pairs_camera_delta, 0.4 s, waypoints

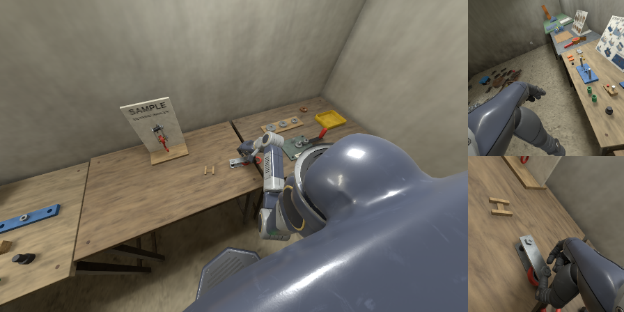R 61 14 822, 1 60 80, -72 -55 42, 14, tips 17 26 106, 17 68 107, 6 44 74, -10 40 66, -21 39 60. L -569 264 167, -21 46 86, 82 -40 42, 96, tips 15 12 123, 21 -106 124, 4 -106 125, -13 -107 122, -28 -104 102. Base. Head -36 53. Camera 1524, 0 -61 -80

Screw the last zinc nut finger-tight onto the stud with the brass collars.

R: position x=-3 y=+0 z=+0 rotation rx=-0.2 ry=-28.6 rz=-36.9 grip=+1 thumb thumb_x=+0 thumb_y=+0 thumb_z=+0 index index_x=+0 index_y=+0 index_z=+0 middle middle_x=+0 middle_y=+0 middle_z=+0 little little_x=+1 little_y=+0 little_z=+0 | L: position x=+0 y=+0 z=+0 rotation rx=+0.0 ry=+0.0 rz=+0.0 | base forward=+0 left=+0 turn_left=+0.0
